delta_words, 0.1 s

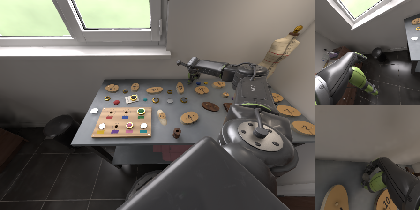R 257 508 677, 0 100 0, 56 0 83, 25, tips 16 26 124, 23 66 125, 7 67 125, -10 40 61, -21 39 55. L -573 161 13, 0 100 0, 57 0 -82, 96, tips 15 12 123, 21 -106 124, 4 -106 125, -13 -107 122, -28 -104 102. Base. Head -35 49. Camera 522, 0 76 65, 100 0 0

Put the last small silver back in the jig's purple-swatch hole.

R up 4 close 15t501512497i499496499m500493498r500500498l500500498 L right 0 tipaway 0 B500500500
